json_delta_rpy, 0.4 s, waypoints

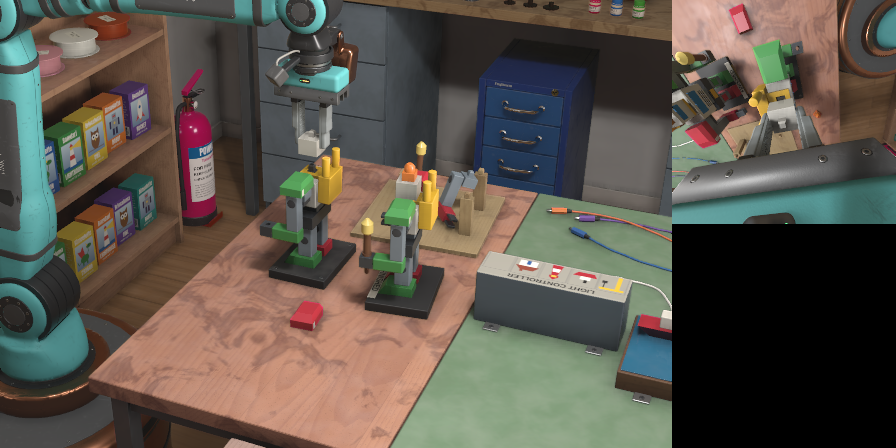R 607 -195 234, 0 0 -100, -90 43 0, 32. Camera 607 -1789 937, 2 88 -48, 100 -3 0

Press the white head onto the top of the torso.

{"arm": {"position": {"x": -0.2, "y": -8.0, "z": -14.0}, "rotation": {"roll": -0.3, "pitch": 0.0, "yaw": 0.6}, "grip": 0.00}}
